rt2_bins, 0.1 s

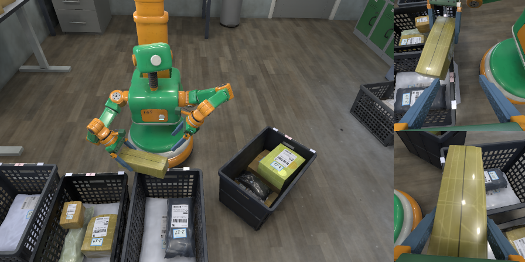R 391 -73 369, 17 60 -79, 96 -29 -1, 76. L 346 106 454, 0 -57 -82, -100 0 0, 80. Camera 1095 147 1268, -70 5 -71, 4 100 4

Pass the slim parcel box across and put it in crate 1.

0 119 134 129 128 127 142 22 128 123 128 128 128 128 0
